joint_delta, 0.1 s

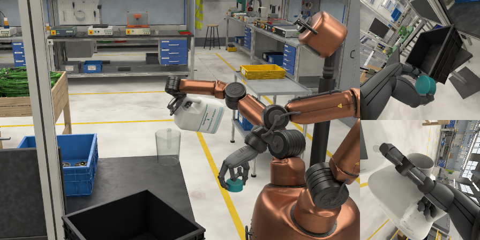R joints -119 -46 -125 50 74 -100 -144, 339 -690 274, -69 -6 -72, 17 -98 -9, 6, tips 103 4 28, 22 20 67, 4 24 70, -11 31 68. L joints -4 -21 0 125 -36 44 27, 350 259 357, -1 0 -100, -98 -18 1, 40, tips 13 -12 104, 20 -65 105, 5 -65 105, -8 -36 47. Torso joints 175. Camera 614 1250 897, -11 -94 -33, -99 11 0

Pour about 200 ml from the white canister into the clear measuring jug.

R493504492507486490501501t500500500i499503506m500500500r500496482 L500498495501502498495485t502467490i498518496m499517495r500500500
